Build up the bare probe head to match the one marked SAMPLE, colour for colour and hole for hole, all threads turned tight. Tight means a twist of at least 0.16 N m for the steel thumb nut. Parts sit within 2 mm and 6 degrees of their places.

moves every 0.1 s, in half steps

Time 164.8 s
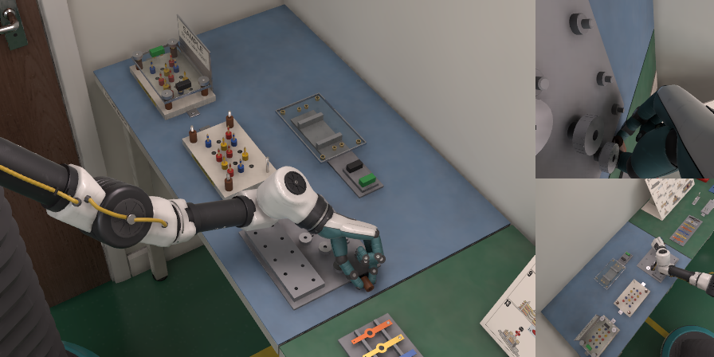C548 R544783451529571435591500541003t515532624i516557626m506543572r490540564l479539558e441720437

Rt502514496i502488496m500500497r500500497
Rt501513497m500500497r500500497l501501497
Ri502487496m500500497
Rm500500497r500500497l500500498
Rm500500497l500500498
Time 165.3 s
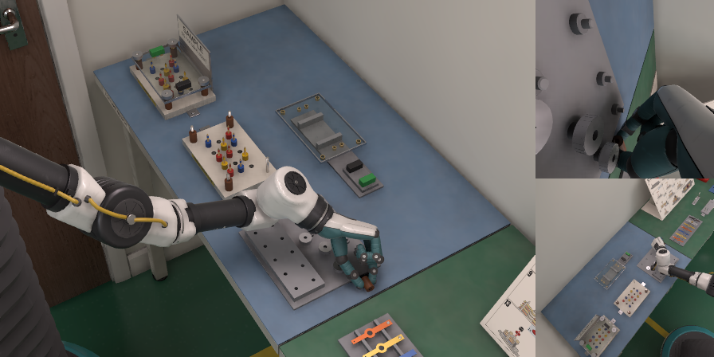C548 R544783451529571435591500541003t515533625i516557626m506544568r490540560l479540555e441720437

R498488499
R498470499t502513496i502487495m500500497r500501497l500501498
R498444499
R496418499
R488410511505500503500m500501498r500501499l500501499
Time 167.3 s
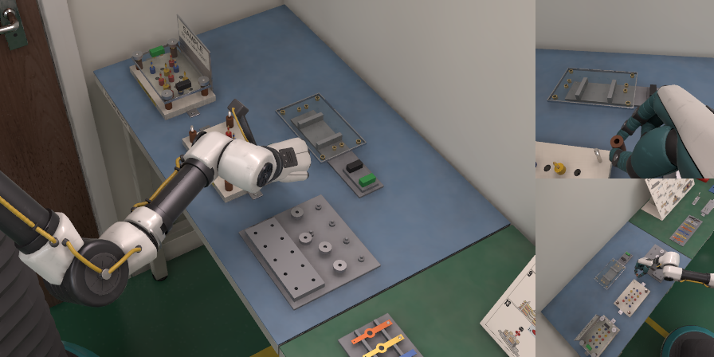C548 R503765509477577559593500536003t515533625i516557626m506545563r490542556l478542551e434726414

R473500535520502508500
R488498517
R496498507502500501500
hold
hold
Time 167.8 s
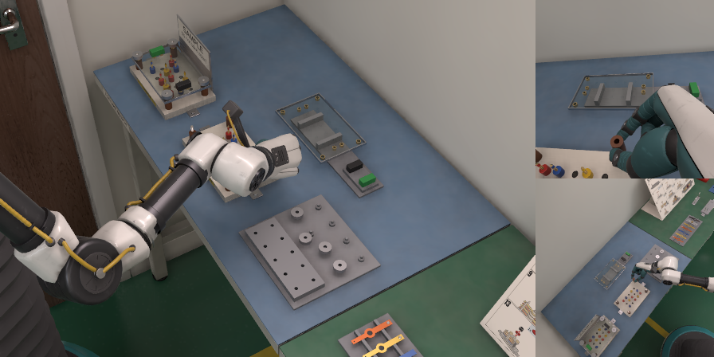C548 R500765514475571566593500536003t515533625i516557626m506545563r490542556l478542551e432727416

R498496499
hold
R498498499
R498502499
R498508499
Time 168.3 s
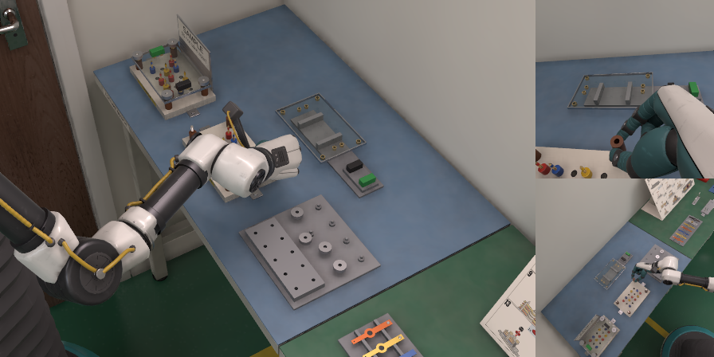C548 R500765513475571566593500536003t515533625i516557626m506545563r490542556l478542551e432727416

R498510499
R498510500
R498508500
R496512501
R496510501
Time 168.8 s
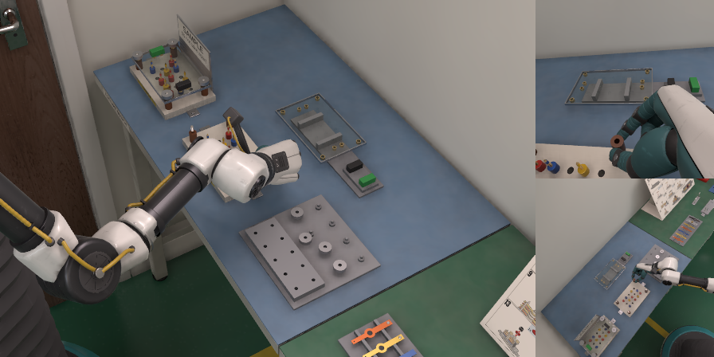C548 R500769513475571566593500536003t515533625i516557626m506545563r490542556l478542551e431728416

R496510501
R498510499
R498510499
R496510499
R496510501
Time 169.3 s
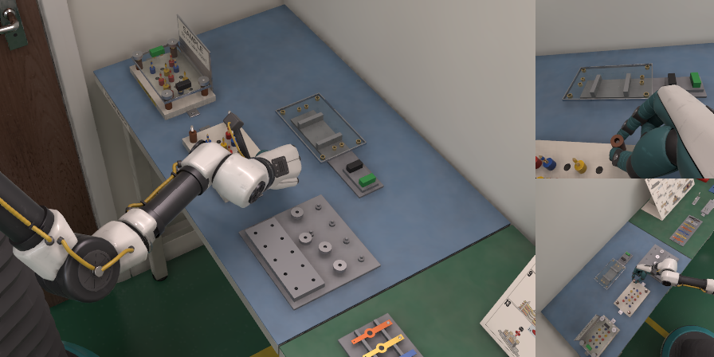C548 R500772513475571566593500536003t515533624i516558626m506545563r490542556l478542551e430728418

R496510501
R498510499
R498508499
R498508500
R496510501
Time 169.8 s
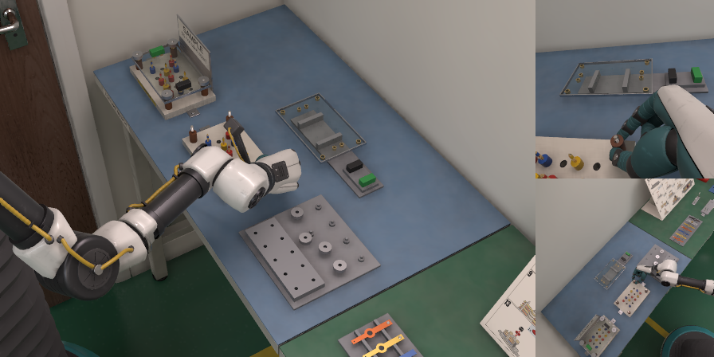C548 R500775513475571566593500536003t515533624i516558626m506545563r490542556l478542551e430729419

R496510499
R496508499
hold
hold
hold
Rt501508498i502490497
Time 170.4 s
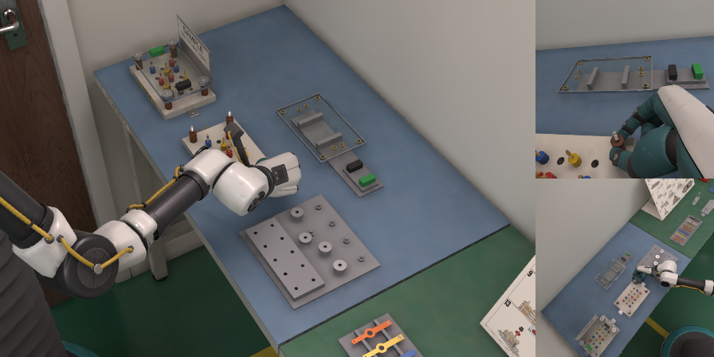C548 R500777513475571566593500536003t516533624i516558626m506545563r490542556l478542551e429729420

Rt500502499i500497499
Rt500499500i500501500
R498496500t500496500i499503500
Rt500495500i499506499m500500501r500500501
R498496500t500494500i499507499m500501504r500498503l500500503
